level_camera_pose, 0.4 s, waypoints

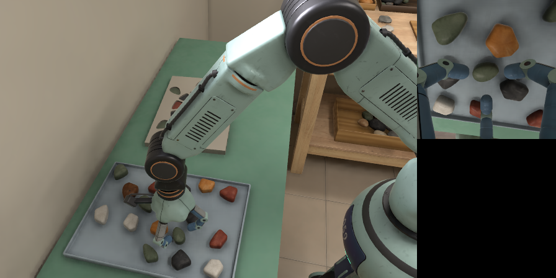R -86 723 451, 0 100 0, 48 0 88, 50, tips 0 -33 134, 29 17 134, -29 16 134. Base. Camera 765, -1 69 72, 100 1 0
R478681363500600500548500588050t500500500i500500500m500500500 B500500500

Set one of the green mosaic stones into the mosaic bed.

R479687363500600500548500588040t500504498i496498498m504498498
